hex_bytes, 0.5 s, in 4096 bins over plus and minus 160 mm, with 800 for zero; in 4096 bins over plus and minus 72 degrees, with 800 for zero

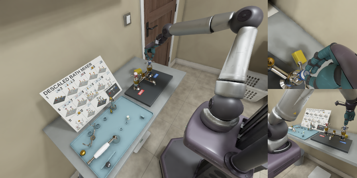R 76 498 816, 0 100 0, -84 0 55, 7, tips 16 35 124, 24 56 125, 7 59 125, -10 40 66, -21 39 60. Base. Camera 1504, -6 71 71, 100 9 0

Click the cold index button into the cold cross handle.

800800800800800800FFF7F88587E87FB7CC7F87F47C57F6800800800800800800800800800
